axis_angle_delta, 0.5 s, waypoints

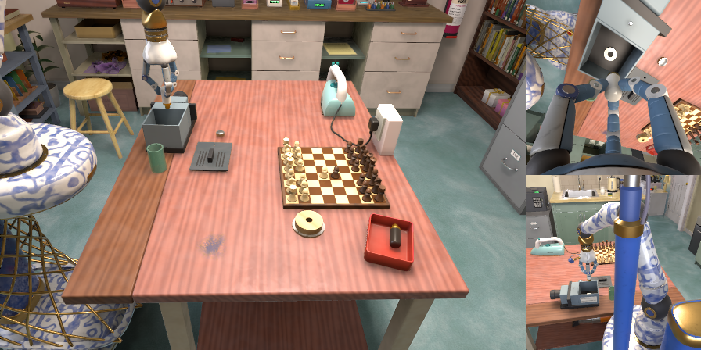R 394 253 189, -1 0 -100, 100 -1 -1, 17, tips 0 -17 145, 14 8 145, -15 8 145. Base. Camera 696 -724 637, -1 79 -61, 100 2 2

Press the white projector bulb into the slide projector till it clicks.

position: -0.6 0.4 -1.8; gripper: 2.3; thumb: 0.0 2.9 -1.9; index: -3.3 -2.2 -3.0; middle: 3.3 -2.2 -2.9
